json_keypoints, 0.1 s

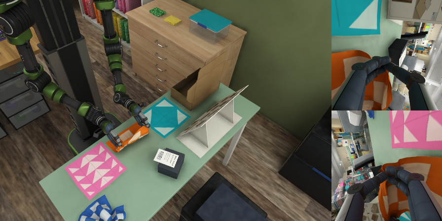R 543 -112 90, 86 0 -51, -51 0 -86, 0, tips 0 -5 142, 12 6 144, -12 6 145. L 554 77 90, 86 0 -50, 50 0 86, 0, tips 0 3 141, 12 0 143, -12 -6 144. Base. Camera 1191 -434 1204, -45 46 -77, 70 71 2
{"right": {"points": [439.6, -111.4, 150.8, 548.2, -111.5, 98.8, 538.1, -111.5, 81.6], "thumb": [0.0, -5.3, 142.0], "index": [11.5, 5.6, 144.4], "middle": [-11.5, 5.7, 144.8]}, "left": {"points": [450.0, 77.1, 150.6, 558.7, 77.1, 98.9, 548.7, 77.1, 81.6], "thumb": [0.0, 2.7, 140.9], "index": [11.5, -0.5, 142.5], "middle": [-11.5, -5.9, 144.4]}, "base": [0.0, 0.0, 0.000]}

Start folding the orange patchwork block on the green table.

{"right": {"points": [435.2, -111.9, 136.0, 543.8, -112.2, 84.1, 533.7, -112.1, 66.8], "thumb": [0.0, 16.7, 128.3], "index": [11.5, -11.9, 134.8], "middle": [-11.5, -13.2, 134.9]}, "left": {"points": [445.9, 77.1, 135.9, 554.8, 77.5, 84.4, 544.5, 77.5, 66.7], "thumb": [0.0, -16.8, 127.8], "index": [11.5, 12.5, 135.7], "middle": [-11.5, 13.8, 134.1]}}
